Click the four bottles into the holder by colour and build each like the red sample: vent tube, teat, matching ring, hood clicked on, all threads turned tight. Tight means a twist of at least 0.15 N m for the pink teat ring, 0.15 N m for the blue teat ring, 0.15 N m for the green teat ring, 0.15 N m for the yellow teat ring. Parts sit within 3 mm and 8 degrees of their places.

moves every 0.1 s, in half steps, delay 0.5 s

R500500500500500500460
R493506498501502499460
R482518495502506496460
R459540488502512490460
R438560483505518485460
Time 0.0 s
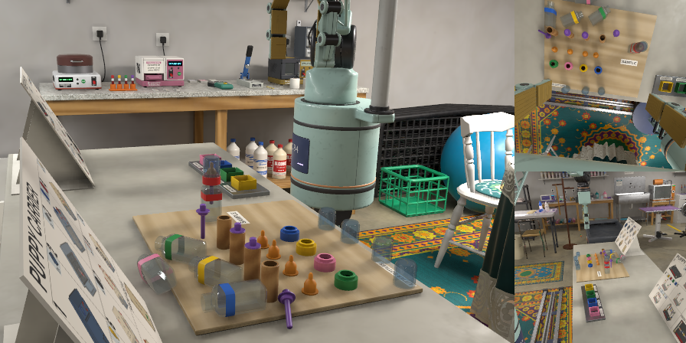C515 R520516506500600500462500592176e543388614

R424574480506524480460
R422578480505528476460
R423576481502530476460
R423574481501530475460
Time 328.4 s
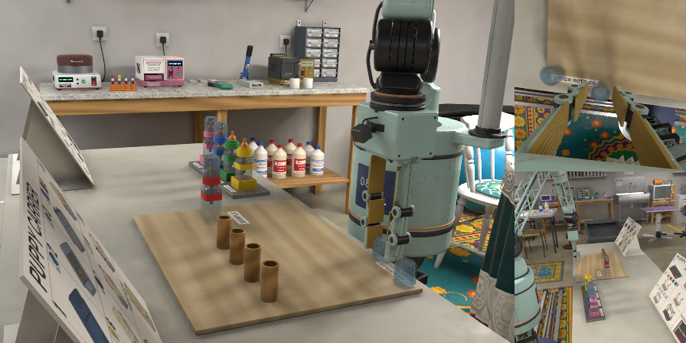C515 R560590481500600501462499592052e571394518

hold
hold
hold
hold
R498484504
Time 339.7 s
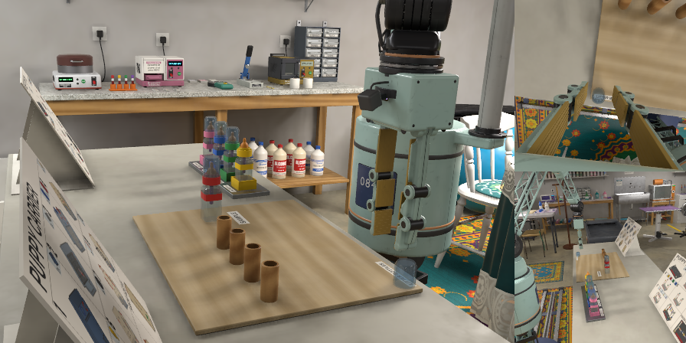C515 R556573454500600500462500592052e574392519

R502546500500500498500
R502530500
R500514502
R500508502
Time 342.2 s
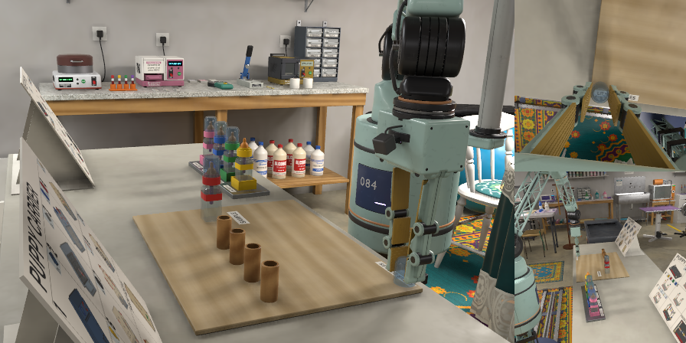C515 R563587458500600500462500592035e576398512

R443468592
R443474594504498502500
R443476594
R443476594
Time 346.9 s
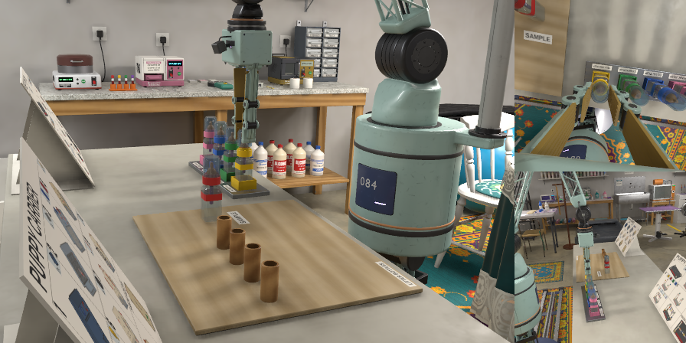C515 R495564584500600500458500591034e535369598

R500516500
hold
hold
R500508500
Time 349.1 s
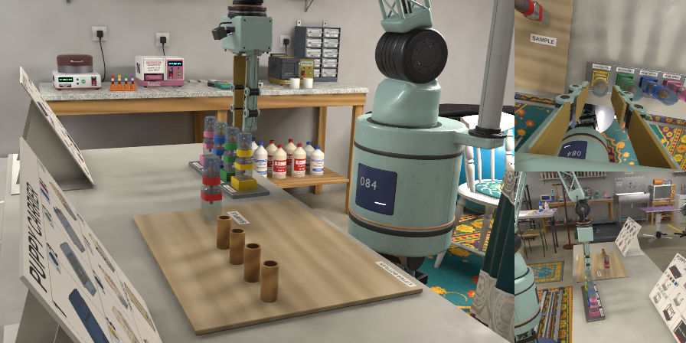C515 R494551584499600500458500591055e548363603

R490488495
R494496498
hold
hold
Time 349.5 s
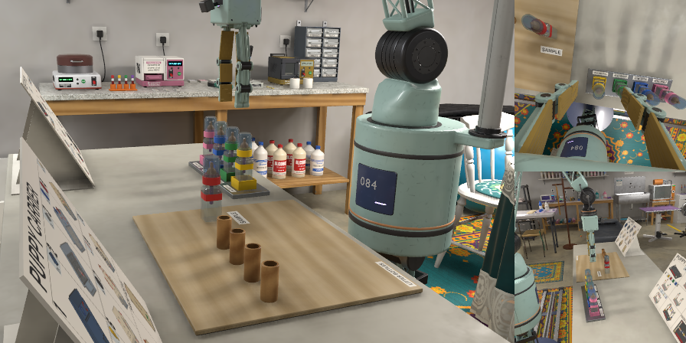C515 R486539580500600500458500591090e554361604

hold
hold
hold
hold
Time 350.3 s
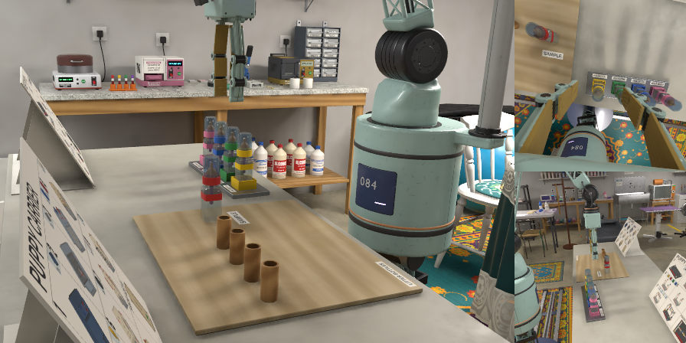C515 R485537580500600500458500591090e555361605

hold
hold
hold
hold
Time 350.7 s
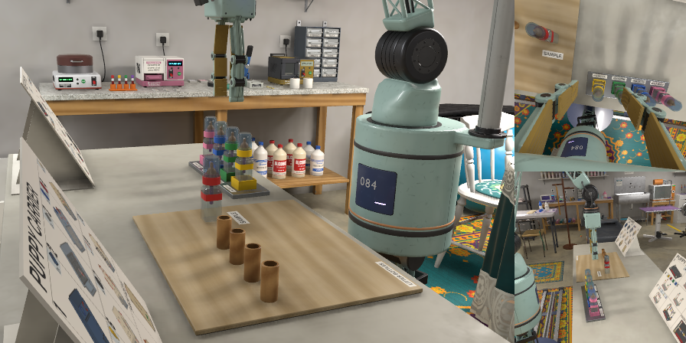C515 R485537580500600500458500591090e555361605

done
